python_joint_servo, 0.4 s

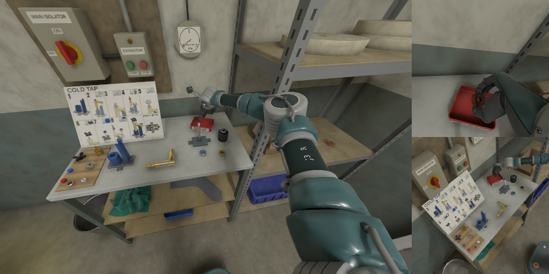R joints 97 30 -113 57 -108 48 -94, 792 -219 76, 21 27 -94, 77 -64 0, 27, tips 15 23 124, 25 65 126, 6 65 125, -10 43 56, -22 42 51. Torso joints 616. Camera 135 -29 524, 71 -23 -67, -31 -95 0
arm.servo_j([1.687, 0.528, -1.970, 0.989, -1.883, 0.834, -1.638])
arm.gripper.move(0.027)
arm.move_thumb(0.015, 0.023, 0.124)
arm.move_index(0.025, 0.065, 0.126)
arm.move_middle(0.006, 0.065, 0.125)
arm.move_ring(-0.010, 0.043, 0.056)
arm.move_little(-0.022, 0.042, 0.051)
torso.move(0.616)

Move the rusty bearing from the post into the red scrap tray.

arm.servo_j([1.628, 0.507, -1.976, 0.940, -1.902, 0.783, -1.628])
arm.gripper.move(0.012)
arm.move_thumb(0.018, 0.046, 0.118)
arm.move_index(0.022, 0.050, 0.121)
arm.move_middle(0.006, 0.057, 0.122)
arm.move_ring(-0.011, 0.044, 0.055)
